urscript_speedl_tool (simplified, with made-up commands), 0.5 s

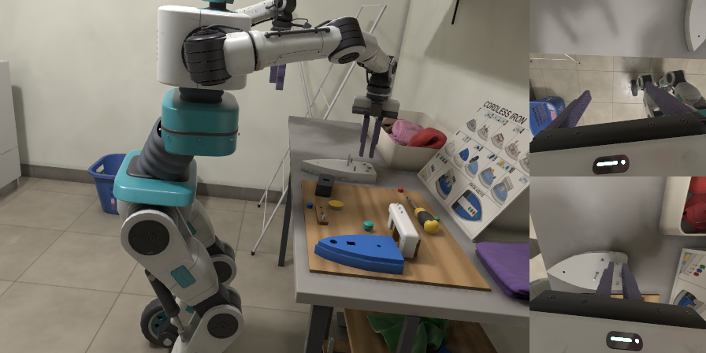R 348 380 1262, 0 100 0, 98 0 -18, 18. L 63 240 1530, 0 100 0, 14 0 -99, 128. Base. Camera 451, 4 36 93, 100 -10 0

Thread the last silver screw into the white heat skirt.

right: speedl(in_tool([-0.100, -0.027, -0.061, 0.00, 0.00, -1.26]), a=5)
right: rq_move(212)
left: speedl(in_tool([0.000, 0.000, 0.000, 0.00, 0.00, 0.00]), a=5)
left: rq_move(0)
set_base([0.000, 0.000, 0.000])
